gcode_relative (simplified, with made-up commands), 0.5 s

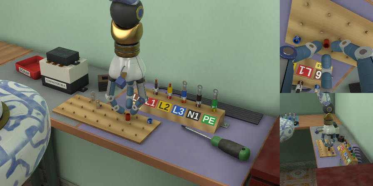R 460 -23 760, 0 0 -100, -1 100 0, 18, tips 0 -17 147, 15 9 146, -15 8 146. Base. Camera -151 -544 1243, 69 54 -48, 62 -78 1

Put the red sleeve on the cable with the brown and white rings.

G91 G1 X-0.5 Y-0.3 Z-12.0
